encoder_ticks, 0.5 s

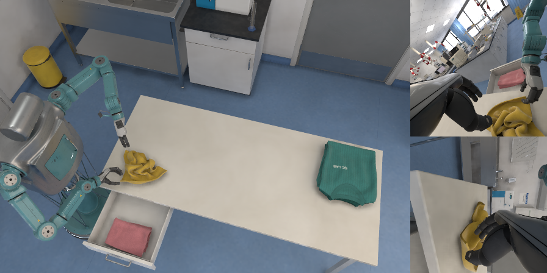R joints 45 30 -85 114 9 -34 -15, 387 47 870, 68 22 -70, -21 97 10, 40, tips 15 19 125, 21 74 125, 4 75 125. L joints 100 73 -93 132 83 -44 12, 415 186 1083, 11 -13 -99, -64 75 -17, 45, tips 15 -17 124, 21 -77 125, 4 -77 125. Torso joints 348. Base. Camera 1165 -572 2678, -18 49 -85, 95 30 -3
2560,2393,1084,3344,2151,1656,1872,40,15,19,125,21,74,125,4,75,125,3181,2884,995,3546,2991,1547,2188,45,15,-17,124,21,-77,125,4,-77,125,348,0,0,2048

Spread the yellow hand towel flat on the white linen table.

2561,2375,1079,3279,2155,1703,1865,40,15,19,125,21,75,126,4,74,126,3181,2884,995,3546,2991,1547,2187,45,15,-17,124,21,-77,125,4,-77,125,348,0,0,2048
